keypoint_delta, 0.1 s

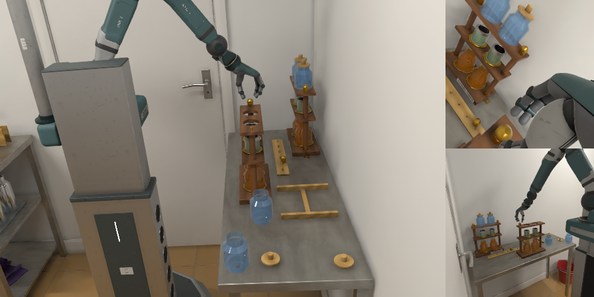R 59 512 1520, 0 100 3, 97 -1 23, 34, tips 15 22 124, 24 72 126, 6 71 125. Base. Camera 847, -4 43 90, 100 9 0

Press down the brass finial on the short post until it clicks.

R500498504496500490504500497t500500500i500499500m501501500 B500500500
